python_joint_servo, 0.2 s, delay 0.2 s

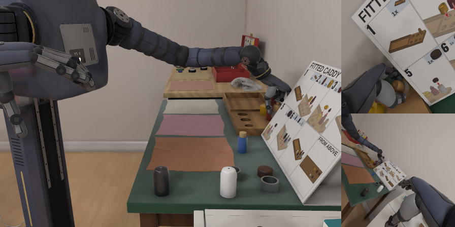R joints 87 114 -86 123 151 -50 -69, 359 -341 1032, 29 41 -87, 50 71 50, 96, tips 15 -12 123, 21 106 124, 4 106 125, -13 107 122, -28 104 102. L joints 42 57 -40 90 40 -69 46, 607 429 834, 0 0 -100, -93 -37 0, 35, tips 15 -20 124, 24 -70 125, 7 -70 125, -10 -43 56, -22 -42 51. Torso joints 638. Base. Camera 715 -664 1150, -42 86 -29, 90 43 -3
right.servo_j([1.512, 1.988, -1.495, 2.151, 2.631, -0.876, -1.200])
right.gripper.move(0.096)
right.move_thumb(0.015, -0.012, 0.123)
right.move_index(0.021, 0.106, 0.124)
right.move_middle(0.004, 0.106, 0.125)
right.move_ring(-0.013, 0.107, 0.122)
right.move_little(-0.028, 0.104, 0.102)
left.servo_j([0.729, 0.995, -0.704, 1.564, 0.697, -1.198, 0.800])
left.gripper.move(0.035)
left.move_thumb(0.015, -0.020, 0.124)
left.move_index(0.024, -0.070, 0.125)
left.move_middle(0.007, -0.070, 0.125)
left.move_ring(-0.010, -0.043, 0.056)
left.move_little(-0.022, -0.042, 0.051)
torso.move(0.638)
base.move(0.000, 0.000, 0.000)

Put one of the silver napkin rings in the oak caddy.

left.servo_j([0.719, 0.990, -0.706, 1.557, 0.689, -1.185, 0.803])
left.gripper.move(0.020)
left.move_thumb(0.016, -0.033, 0.122)
left.move_index(0.023, -0.063, 0.123)
left.move_middle(0.006, -0.064, 0.123)
left.move_ring(-0.011, -0.042, 0.056)
left.move_little(-0.021, -0.041, 0.051)
